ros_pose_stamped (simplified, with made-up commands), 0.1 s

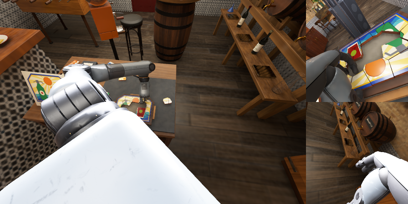R 560 -232 1346, 0 0 -100, 100 0 0, 96, tips 17 -13 122, 29 106 123, 6 107 125, -18 107 121. L 350 421 852, -1 -1 -100, 60 80 -1, 21, tips 17 -21 108, 26 -71 109, 6 -45 63, -13 -42 57. Base. Head 47 57. Camera 98 51 1513, 37 40 -84, 73 -68 0
right_pose: {position: {x: 0.5602, y: -0.2318, z: 1.3458}, orientation: {x: -0.707, y: -0.707, z: 0.000, w: 0.000}}
right_gripper: {position: 0.0960}
right_thumb: {thumb_x: 0.0168, thumb_y: -0.0127, thumb_z: 0.1219}
right_index: {index_x: 0.0291, index_y: 0.1060, index_z: 0.1235}
right_middle: {middle_x: 0.0056, middle_y: 0.1070, middle_z: 0.1246}
right_ring: {ring_x: -0.0180, ring_y: 0.1068, ring_z: 0.1211}
left_pose: {position: {x: 0.3503, y: 0.4213, z: 0.8520}, orientation: {x: -0.319, y: -0.948, z: 0.004, w: 0.002}}
left_gripper: {position: 0.0211}
left_thumb: {thumb_x: 0.0173, thumb_y: -0.0206, thumb_z: 0.1077}
left_index: {index_x: 0.0262, index_y: -0.0712, index_z: 0.1093}
left_middle: {middle_x: 0.0056, middle_y: -0.0451, middle_z: 0.0632}
left_ring: {ring_x: -0.0134, ring_y: -0.0417, ring_z: 0.0568}
base: {forward: 0.0000, left: 0.0000, turn_left: 0.000}
head: {pan: 0.824, tilt: 1.002}

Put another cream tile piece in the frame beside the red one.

right_pose: {position: {x: 0.5602, y: -0.2319, z: 1.3458}, orientation: {x: -0.707, y: -0.707, z: 0.000, w: 0.000}}
left_pose: {position: {x: 0.3501, y: 0.4210, z: 0.8548}, orientation: {x: -0.319, y: -0.948, z: 0.004, w: 0.002}}
left_gripper: {position: 0.0214}
left_thumb: {thumb_x: 0.0174, thumb_y: -0.0202, thumb_z: 0.1078}
left_index: {index_x: 0.0260, index_y: -0.0716, index_z: 0.1093}
left_middle: {middle_x: 0.0056, middle_y: -0.0435, middle_z: 0.0698}
left_ring: {ring_x: -0.0134, ring_y: -0.0407, ring_z: 0.0619}
head: {pan: 0.823, tilt: 1.002}
